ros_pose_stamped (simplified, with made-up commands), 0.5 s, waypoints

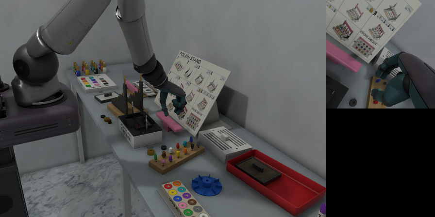R 497 -5 147, 0 0 -100, 100 -2 1, 28, tips 15 25 124, 23 69 125, 7 69 126, -10 41 66, -22 40 59. Base. Camera -23 -860 599, 45 80 -40, 87 -49 1
pose: {position: {x: 0.4969, y: -0.0047, z: 0.1469}, orientation: {x: 0.713, y: 0.702, z: 0.001, w: 0.003}}
gripper: {position: 0.0284}
thumb: {thumb_x: 0.0148, thumb_y: 0.0252, thumb_z: 0.1245}
index: {index_x: 0.0234, index_y: 0.0685, index_z: 0.1253}
middle: {middle_x: 0.0065, middle_y: 0.0686, middle_z: 0.1256}
ring: {ring_x: -0.0096, ring_y: 0.0406, ring_z: 0.0659}
little: {little_x: -0.0217, little_y: 0.0395, little_z: 0.0591}
base: {forward: 0.0000, left: 0.0000, turn_left: 0.000}

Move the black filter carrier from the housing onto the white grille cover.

pose: {position: {x: 0.4327, y: 0.1118, z: 0.1374}, orientation: {x: 0.715, y: 0.699, z: 0.000, w: 0.001}}
gripper: {position: 0.0280}
thumb: {thumb_x: 0.0150, thumb_y: 0.0251, thumb_z: 0.1245}
index: {index_x: 0.0233, index_y: 0.0686, index_z: 0.1253}
middle: {middle_x: 0.0065, middle_y: 0.0687, middle_z: 0.1256}
ring: {ring_x: -0.0097, ring_y: 0.0405, ring_z: 0.0657}
little: {little_x: -0.0216, little_y: 0.0395, little_z: 0.0592}
base: {forward: -0.0002, left: 0.0000, turn_left: 0.000}
